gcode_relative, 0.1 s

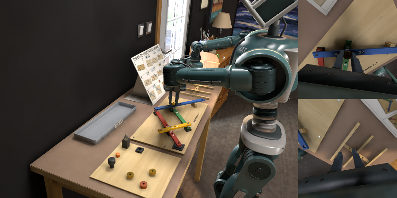R 389 -400 99, 0 0 -100, 76 -65 0, 30. L 422 -111 59, 0 1 -100, -84 -54 0, 23. Base. Camera 101 1058 642, 33 -84 -43, -92 -39 4

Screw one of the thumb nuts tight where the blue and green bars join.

T2 G91 G1 X0.0 Y0.0 Z-0.4 A-0.1 B0.1 C12.6 S33.3
